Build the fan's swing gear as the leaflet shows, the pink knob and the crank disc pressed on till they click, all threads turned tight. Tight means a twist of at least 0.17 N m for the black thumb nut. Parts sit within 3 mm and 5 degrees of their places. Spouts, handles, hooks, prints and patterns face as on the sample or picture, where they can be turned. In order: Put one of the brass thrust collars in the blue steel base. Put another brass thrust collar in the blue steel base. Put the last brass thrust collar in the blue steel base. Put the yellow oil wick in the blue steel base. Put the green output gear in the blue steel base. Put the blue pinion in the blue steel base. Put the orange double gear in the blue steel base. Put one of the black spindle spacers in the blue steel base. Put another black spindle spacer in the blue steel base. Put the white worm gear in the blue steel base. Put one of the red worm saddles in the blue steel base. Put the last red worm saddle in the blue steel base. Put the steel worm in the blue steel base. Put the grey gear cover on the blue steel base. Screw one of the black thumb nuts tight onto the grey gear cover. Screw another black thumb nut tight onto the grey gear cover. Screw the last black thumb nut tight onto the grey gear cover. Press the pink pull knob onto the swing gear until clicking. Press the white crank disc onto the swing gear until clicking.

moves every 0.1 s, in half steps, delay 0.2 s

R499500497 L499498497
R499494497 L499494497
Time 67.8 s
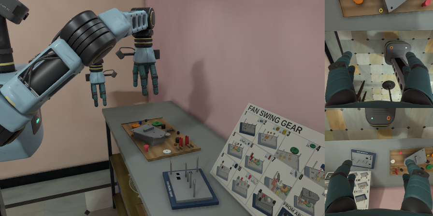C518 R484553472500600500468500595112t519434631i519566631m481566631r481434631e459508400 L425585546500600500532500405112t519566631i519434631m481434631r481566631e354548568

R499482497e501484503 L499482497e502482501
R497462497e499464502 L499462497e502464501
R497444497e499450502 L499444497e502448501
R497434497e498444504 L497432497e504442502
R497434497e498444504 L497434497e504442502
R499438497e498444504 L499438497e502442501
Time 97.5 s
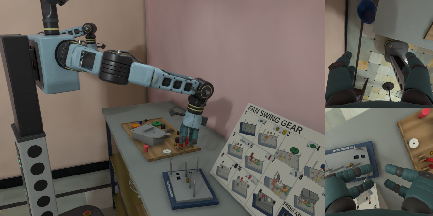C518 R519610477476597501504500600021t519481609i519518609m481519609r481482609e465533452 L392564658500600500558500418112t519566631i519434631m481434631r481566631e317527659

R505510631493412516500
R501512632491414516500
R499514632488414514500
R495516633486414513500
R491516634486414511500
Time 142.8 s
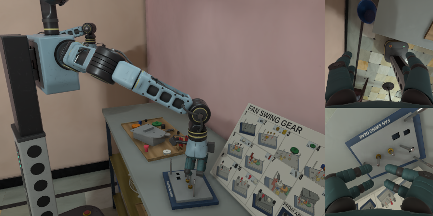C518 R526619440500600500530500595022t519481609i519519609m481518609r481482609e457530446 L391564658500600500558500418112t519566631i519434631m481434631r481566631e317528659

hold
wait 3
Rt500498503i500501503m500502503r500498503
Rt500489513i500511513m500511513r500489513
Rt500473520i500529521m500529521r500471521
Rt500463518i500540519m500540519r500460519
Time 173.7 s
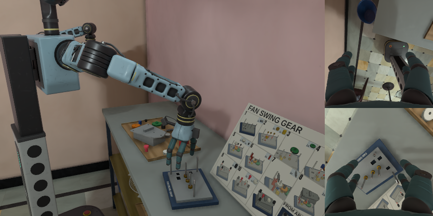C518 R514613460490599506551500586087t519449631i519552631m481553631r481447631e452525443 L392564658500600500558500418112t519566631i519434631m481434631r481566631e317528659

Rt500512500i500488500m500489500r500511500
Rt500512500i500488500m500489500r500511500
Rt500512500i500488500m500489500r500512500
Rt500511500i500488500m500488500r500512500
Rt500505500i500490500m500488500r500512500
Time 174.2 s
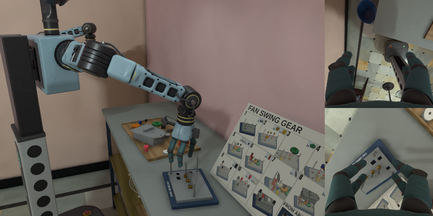C518 R514613460490599506551500586051t519468631i519535631m481536631r481464631e452525443 L392564658500600500558500418112t519566631i519434631m481434631r481566631e317528659

Rt500504500i500495500m500494500r500506500
Rt500501500i500499500
Rt500504499i500496499m500497499r500503499
Rt500501500i500499500m500498500r500501500
R497492505500498500500i500498500m500497500r500502500
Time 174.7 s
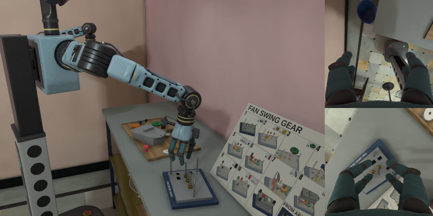C518 R514613460490599506551500586026t519480631i519522631m481523631r481478631e452525443 L392564658500600500558500418112t519566631i519434631m481434631r481566631e317528659

R492482514500496500500
R484474535500486498500m500499500
R473468564500472498500
R462470594499458496500
R455474615497448496500
R451482626499444496500
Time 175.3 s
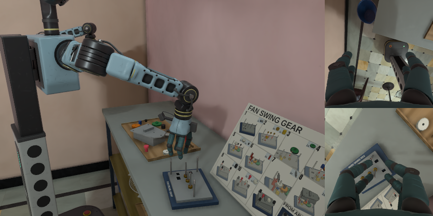C518 R512609466490599505543500590025t519479631i519521631m481521631r481479631e451524442 L392564658500600500558500418112t519566631i519434631m481434631r481566631e317528659

R448488631499442496500
R446492631501442496500
R446496631501442496500
R446500631501442496500
R446502631501440496500
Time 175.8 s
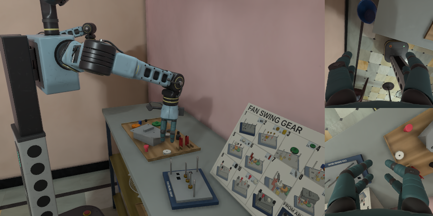C518 R502606491492600500506501600025t519479631i519521631m481521631r481479631e453524443 L392564658500600500558500418112t519566631i519434631m481434631r481566631e317528659

R446504631503440495500
R448506631503440495500
R448510631503442495500
R448514631503442495500
R447518627505444495500e561558581
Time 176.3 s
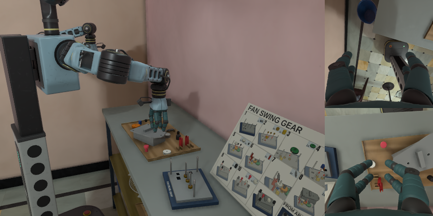C518 R492607518496600498465501594025t519479631i519521631m481521631r481479631e463532450 L391564658500600500558500418112t519566631i519434631m481434631r481566631e317528659

R450522620505446495500
R457524603506454497500
R469526577504466497500
R480522546502478498500
R490514522
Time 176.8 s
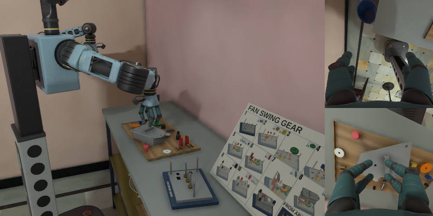C518 R483612542499600499434500575025t519479631i519521631m481521631r481479631e474544466 L391564658500600500558500418112t519566631i519434631m481434631r481566631e317527659

hold
hold
R498500498
hold
hold
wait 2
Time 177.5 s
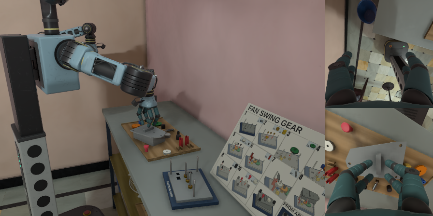C518 R481614546500600499429501570025t519479631i519521631m481521631r481479631e477548471 L391564658500600500558500418112t519566631i519434631m481434631r481566631e317527659

R499500496
hold
hold
R500500498
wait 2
R500510498
R498520498
R498530498
R498530498
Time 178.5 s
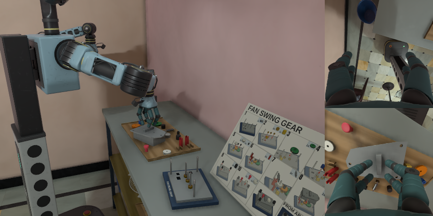C518 R481614546500600499429501570025t519479631i519521631m481521631r481479631e477548471 L391564658500600500558500418112t519566631i519434631m481434631r481566631e317527659

R500526498
R500518498502500500500
hold
hold
hold
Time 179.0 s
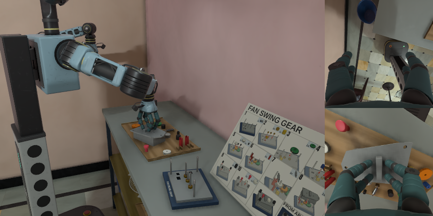C518 R481620546500600500429500570025t519479631i519521631m481521631r481479631e476549471 L391564658500600500558500418112t519566631i519434631m481434631r481566631e317527659

hold
Rt500505500i500495500m500494500r500505500
hold
Rt500505500i500495500m500494500r500505500
Rt500505500i500495500m500494500r500505500
Rt500505500i500495500m500494500r500505500
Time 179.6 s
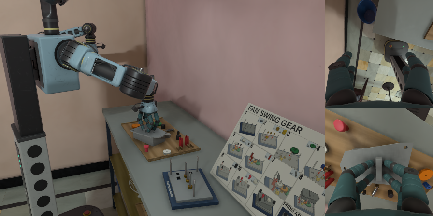C518 R481620546500600500429500570019t519483631i519518631m481517631r481482631e476549471 L391564658500600500558500418112t519566631i519434631m481434631r481566631e317527659

Rt500505500i500495500m500499500r500505500
Rt500500499i500500499r500503500
Rt500507497i500491496m500489495r500509496
Rt500512494i500481491m500479490r500518491
Rt500516492i500475487m500473486r500524487
Ri500476488r500523488
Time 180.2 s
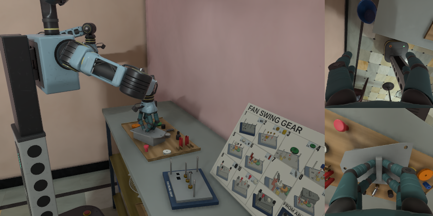C518 R481620546500600500429500570010t519488631i519514631m481514631r481488631e476549471 L391564658500600500558500418112t519566631i519434631m481434631r481566631e317527659

Rt500515493m500475487r500522488
R502494498
R507486493
R518484485
R530486474
R532494474
R523500482
R510506490
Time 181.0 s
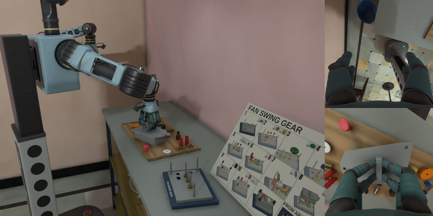C518 R484619544500600500429500570008t519488630i519513631m481513631r481488631e476548470 L391564658500600500558500418112t519566631i519434631m481434631r481566631e317527659

R501506496
R498504498
hold
hold
hold
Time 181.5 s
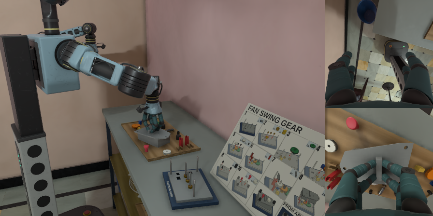C518 R487620542500600500429500570008t519488630i519513631m481513631r481488631e475548468 L392564658500600500558500418112t519566631i519434631m481434631r481566631e317527659

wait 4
R498500498t500507497i500488495m500487495r500512495
Rt500499500i500499500m500499500r500499500
Rt500498500i500502500m500502500r500498500
Rt500496500i500504500m500504500r500496500
R500500498t500493500i500507500m500508500r500493500
Rt500493500i500507500m500508499r500493500
Rt500496500i500504500m500508499r500495500
Rm500504500r500498500
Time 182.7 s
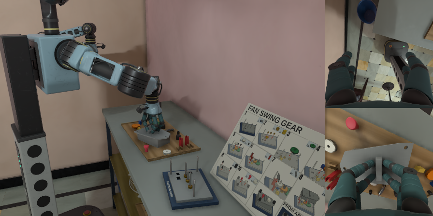C518 R486621542500600500429500570020t519482631i519518631m481518631r481482631e475548468 L391564658500600500558500418112t519566631i519434631m481434631r481566631e317527659

R498496498m500500501
R498490498
R500480498m500498500
R500474498
R500472500
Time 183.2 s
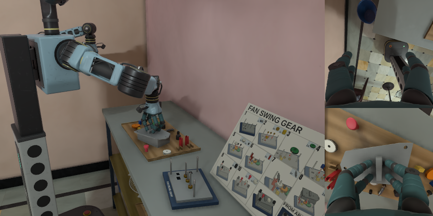C518 R486620542500600500429500570025t519479631i519521631m481522631r481479631e475547468 L391564658500600500558500418112t519566631i519434631m481434631r481566631e317527659

R498476500
R498482498
R500490498
hold
hold
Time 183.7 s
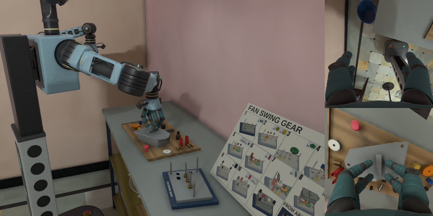C518 R486616542500600500429500570025t519479631i519521631m481521631r481479631e475546467 L391564658500600500558500418112t519566631i519434631m481434631r481566631e317527659

hold
R491492508500502500500
R481484518500504500500
R460486539500510500500
R440494561500516500500
R423510581500520500500e526538577
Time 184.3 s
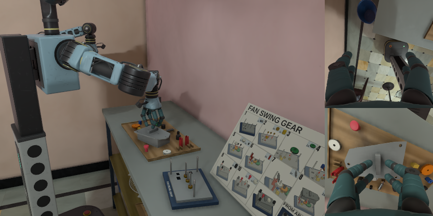C518 R486614543500600500429500571025t519479631i519521631m481521631r481479631e475546468 L391564658500600500558500418112t519566631i519434631m481434631r481566631e317527659

R412522590500522500500
R414534590500522500500
R421540583500520500500
R440542561502514500500
R458538540502510500500
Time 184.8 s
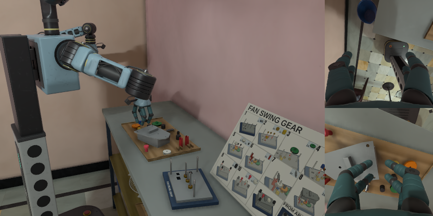C518 R472616558500600499439501579025t519479631i519521631m481521631r481479631e480554482 L391564658500600500558500418112t519566631i519434631m481434631r481566631e317528659

R477526518
hold
hold
hold
R500500498
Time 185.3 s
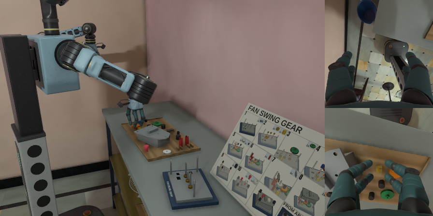C518 R464623567500600500445501583025t519479631i519521631m481521631r481479631e479560492 L391564658500600500558500418112t519566631i519434631m481434631r481566631e317528659

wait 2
R500510498500496500500
R501522496500492500500
R501530496
R499530496
R500524498
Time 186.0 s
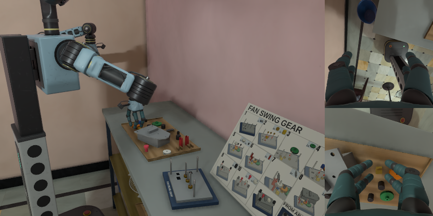C518 R464625567500600500443500582025t519479631i519521631m481521631r481479631e479561492 L391564658500600500558500418112t519566631i519434631m481434631r481566631e317528659

R500518500
hold
hold
hold
hold
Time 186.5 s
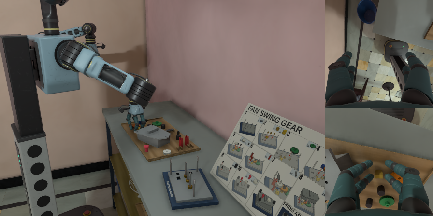C518 R464629567500600500442500581025t519479631i519521631m481521631r481479631e478562493 L391564658500600500558500418112t519566631i519434631m481434631r481566631e317528659

Rt500504501i500495500m500495500r500505500
hold
Rt500504500i500495500m500495500r500505500
Rt500506500i500495500m500495500r500505500
Rt500506500i500495500m500495500r500505500
Rt500505500i500495500m500500499r500501500
